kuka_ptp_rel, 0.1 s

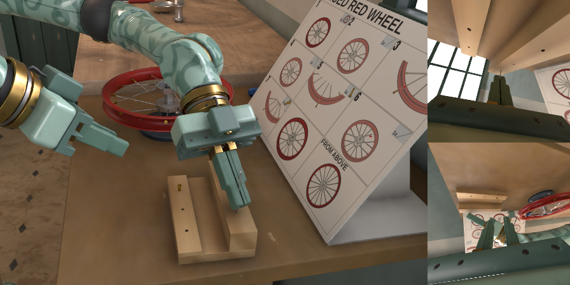R joints 92 45 -71 112 -121 64 -4, 580 -76 140, 45 61 -65, -81 59 -1, 21. L joints 93 9 -80 54 -106 45 -23, 741 -50 69, 50 -62 -61, 78 62 0, 0. Torso joints 223. Base. Camera 806 -490 406, -19 84 -50, 97 24 3

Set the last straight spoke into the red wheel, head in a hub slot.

L: PTP_REL {A1 0.84, A2 0.10, A3 0.04, A4 0.27, A5 0.04, A6 0.76, A7 0.21}
